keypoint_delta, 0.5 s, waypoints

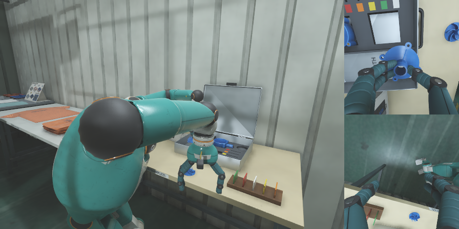R 92 358 497, -1 100 0, -98 -1 19, 96, tips 0 -57 146, 12 56 147, -12 56 147. L 143 386 1022, 0 100 0, -66 0 -75, 19, tips 0 18 144, 12 -17 146, -12 -18 146. Base. Camera 511, 0 25 97, 100 -1 0

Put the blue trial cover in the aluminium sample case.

R500500499504499500495499502t500499500i500501500m500500500 L594513486509499516500499482t500481492i500514495m500515495 B500500500
